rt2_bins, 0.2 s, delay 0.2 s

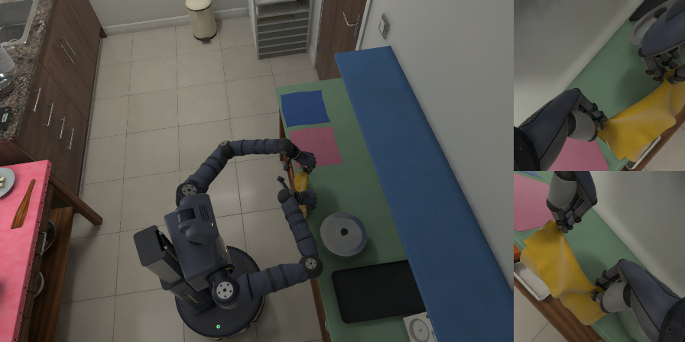R 569 33 849, 8 -3 -100, 100 -4 8, 0, tips 19 40 123, 21 55 125, 7 49 127, -12 47 122, -28 49 109. L 648 171 871, 7 -3 -100, -83 56 -7, 0, tips 15 -45 121, 22 -49 125, 3 -44 124, -13 -47 122, -28 -49 109. Base. Camera 130 -546 2378, 17 48 -86, 90 -42 -6

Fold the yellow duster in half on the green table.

0 136 126 123 130 134 128 255 128 128 128 128 128 128 128 128 128 128 128 128 128 128 128 137 125 120 131 135 128 255 128 128 128 128 128 128 128 128 128 128 128 128 128 128 128 128 128 128
